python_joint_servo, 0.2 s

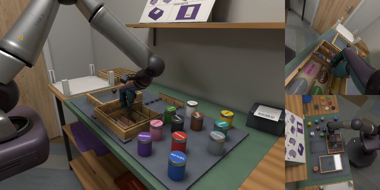R joints -10 42 -33 99 -121 -81 38, 465 13 68, -6 8 -100, -5 100 8, 1, tips 14 39 124, 20 56 126, 4 55 125, -10 40 66, -21 39 60. Torso joints 604. Base. Camera 93 -549 394, 59 72 -37, 77 -64 -1
arm.servo_j([-0.174, 0.728, -0.581, 1.736, -2.115, -1.407, 0.660])
arm.gripper.move(0.001)
arm.move_thumb(0.014, 0.039, 0.124)
arm.move_index(0.020, 0.056, 0.126)
arm.move_middle(0.004, 0.055, 0.125)
arm.move_ring(-0.010, 0.040, 0.066)
arm.move_little(-0.021, 0.039, 0.060)
torso.move(0.604)
base.move(0.000, 0.000, 0.000)

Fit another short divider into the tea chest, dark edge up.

arm.servo_j([-0.169, 0.744, -0.575, 1.738, -2.106, -1.397, 0.646])
arm.gripper.move(0.000)
arm.move_thumb(0.014, 0.044, 0.123)
arm.move_index(0.021, 0.053, 0.125)
arm.move_middle(0.004, 0.052, 0.124)
